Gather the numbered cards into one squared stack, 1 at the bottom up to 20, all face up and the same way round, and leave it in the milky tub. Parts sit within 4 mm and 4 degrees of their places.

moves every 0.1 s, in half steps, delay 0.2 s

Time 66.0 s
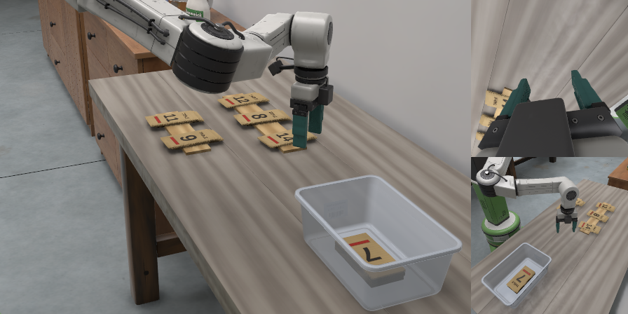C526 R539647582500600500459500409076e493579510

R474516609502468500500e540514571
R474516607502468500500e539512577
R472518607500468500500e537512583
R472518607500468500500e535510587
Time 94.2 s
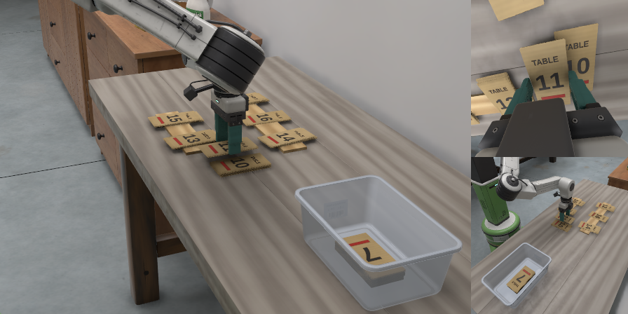C526 R499665603500600500540500408065e498584521

R521514467
R508516486
R502512496500500500511
R500506502
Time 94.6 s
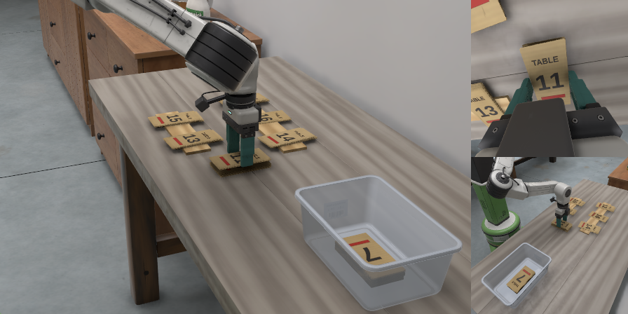C526 R504668595500600500540500408065e495581515

R500504502
hold
hold
hold
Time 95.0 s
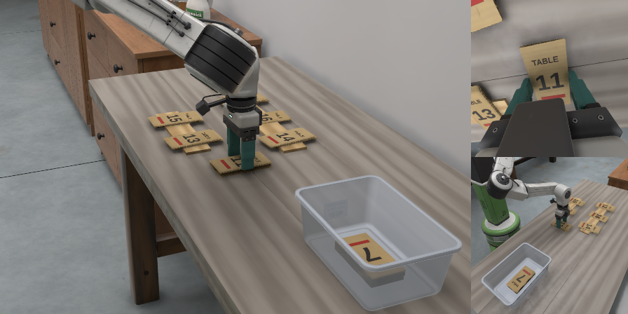C526 R505669595500600500540500408066e495582515

hold
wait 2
R500488506
R501478516
R501476538
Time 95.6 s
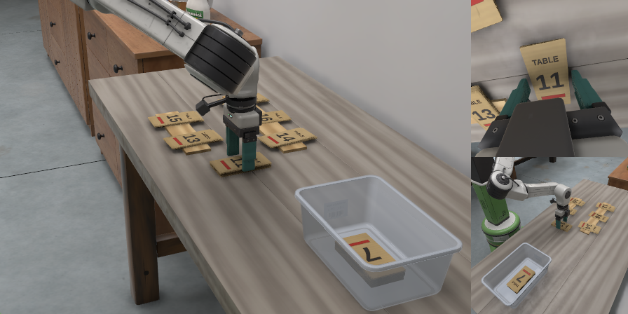C526 R505668596500600500540500408076e495582515

R500480560
R501486584e539510575
R501492600500498500500e541514591
R502496608e538516603
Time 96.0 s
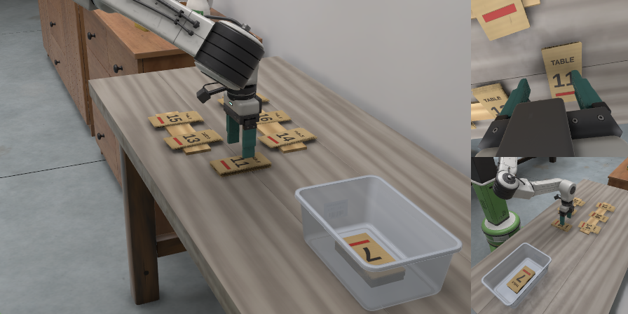C526 R505664605500600500540500408076e499582521

R502498608500498500500e532516605
R504500608e524514605
R502500608500498498500e518512603
R502500608e512508606
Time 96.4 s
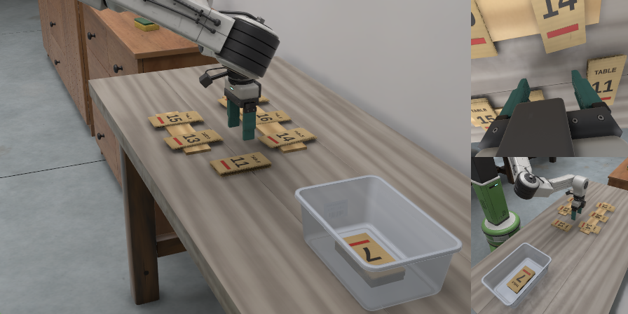C526 R505664631500600500542500409076e508586547

R502500608500498500500e506506604
R504498608502498500500e500502604
R502498606502498500500e496496604
R502500606
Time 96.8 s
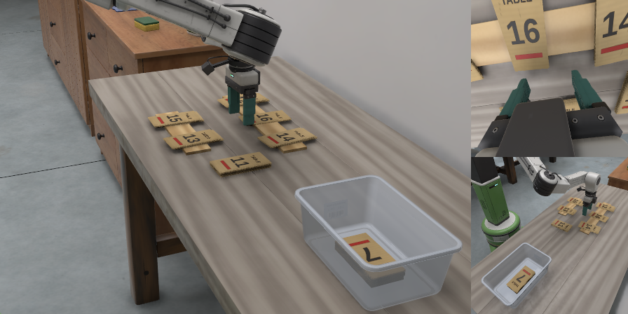C526 R505664651500600499543499410076e509587565

R504500608500498500500
R504498608
R502498604502498498500e470488605
R501498590502498498500
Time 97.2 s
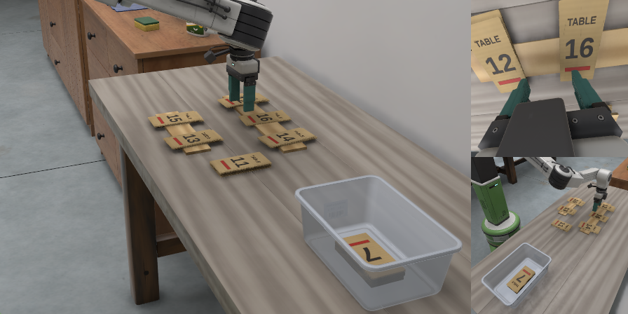C526 R506664674499600499544499410076e506586588

R503498572
R504498546
R501500526
R500498512
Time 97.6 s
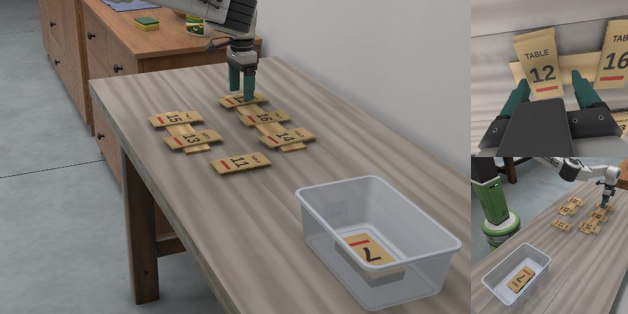C526 R506664693500600499545499410076e498584610

R500500504
hold
hold
hold
hold
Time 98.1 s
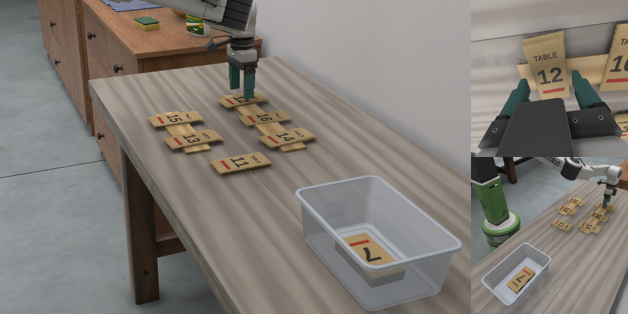C526 R506664694500600500545500410076e497584611

R500510498500498500500
R500522498500496500500
R500522498500496500500
R500514500500498500497
R500508500
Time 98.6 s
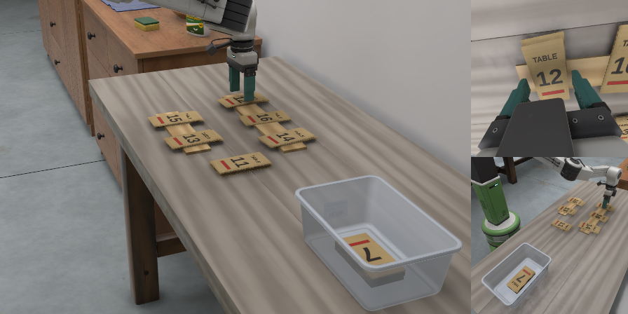C526 R506667694500600500546500411076e496586612

R500506500
R500502500
hold
R500498500500500500497
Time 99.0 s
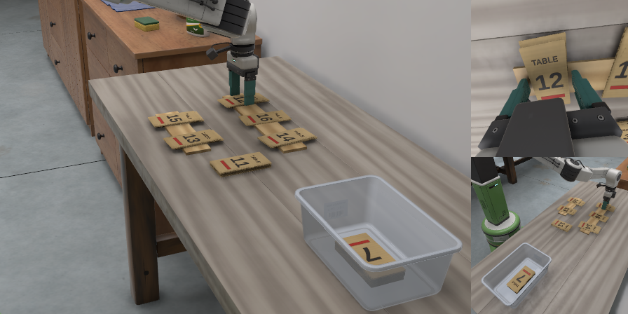C526 R506669694500600500547500411074e495587612

hold
R500498500500500500497
hold
R500500500500500500497
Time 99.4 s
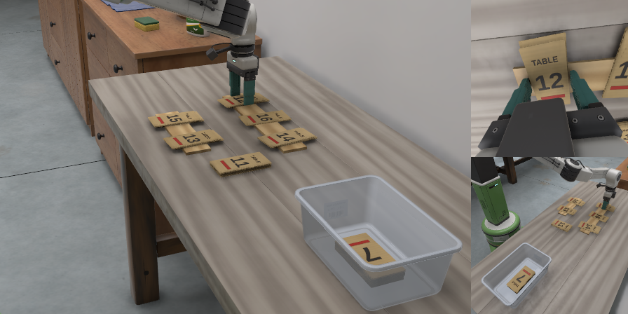C526 R506669694500600500547500412067e495587612

hold
R500500500500500500497
R498498498
R498492494
R500484488e515486483
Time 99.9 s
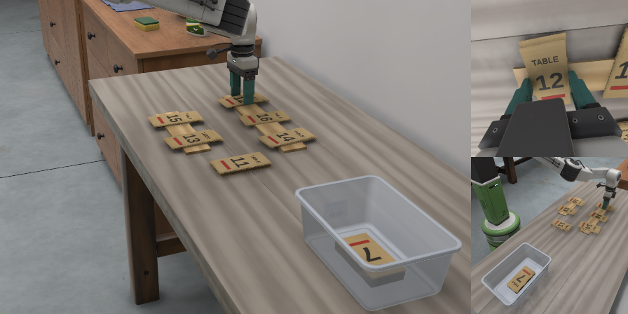C526 R506669694500600500547500412065e495587612

R497480468
R494484444
R491490420500502500500
R489494404500504500500
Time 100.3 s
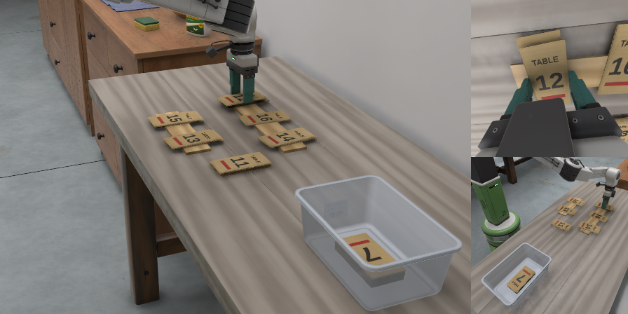C526 R505666689500600500547500412065e501585604

R486498398e530506397
R486500396
R486500396500502502500
R486500396500504502500e509506400
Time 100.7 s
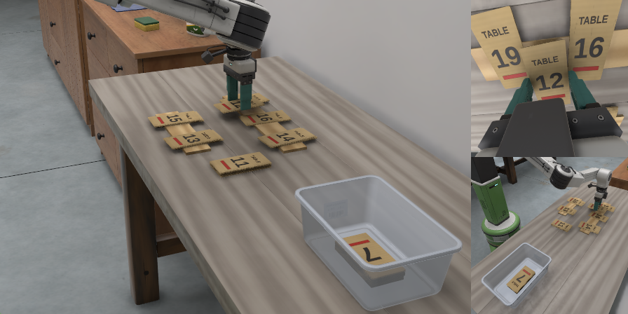C526 R504665672501600500545500411065e506587588

R488500398498504500500e505500402
R488500398498504500500e499500404
R486500396e493500402
R486500396498502500500e489494400
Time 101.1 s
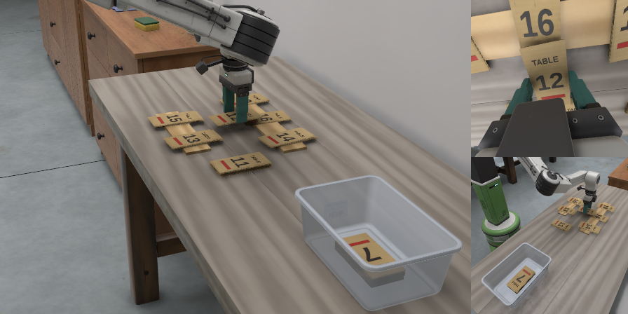C526 R501665650500600501543500410065e509588566

R488500396498502500500e483492401
R489500400500504500500e479488405
R489500414
R492500432
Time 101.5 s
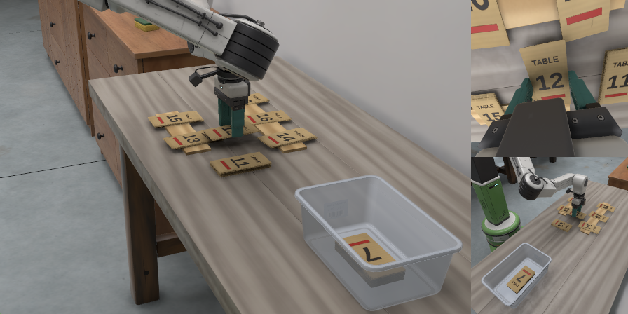C526 R499665628500600500542500409065e506588544

R494500456
R497500474
hold
R500498496
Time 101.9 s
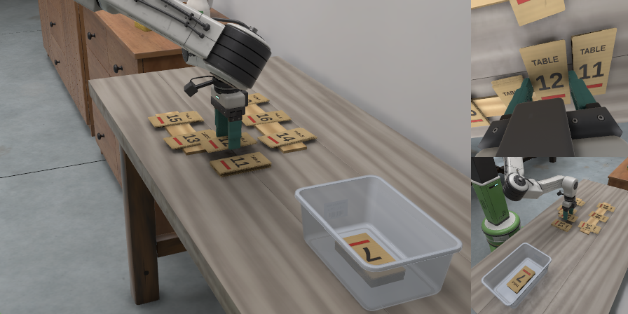C526 R497665612500600500540500408065e502585529

hold
R500500500
R502500498
R509500482
R517500461
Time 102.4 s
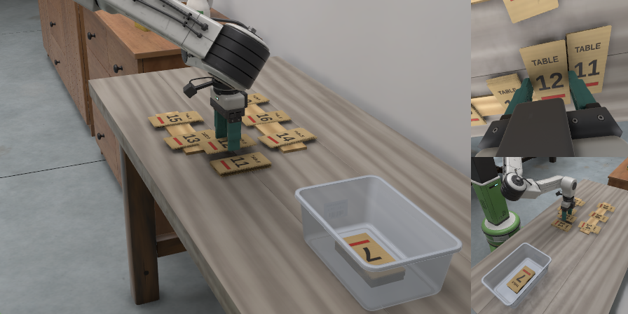C526 R497665611500600500540500408065e501585528

R526500441
R532502429e478470443
R528508441
R517514465
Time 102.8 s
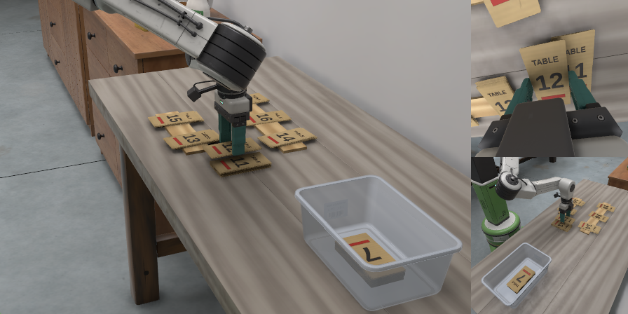C526 R500665604500600500540500408065e499583521

R508514486
R502510496500500500511
R500506500
R500504500
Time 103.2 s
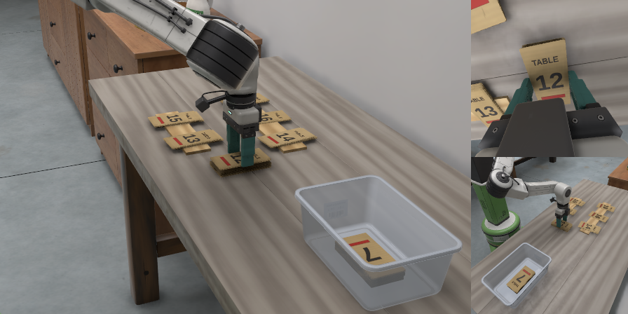C526 R505667595500600500540500408065e496580515

hold
hold
hold
hold
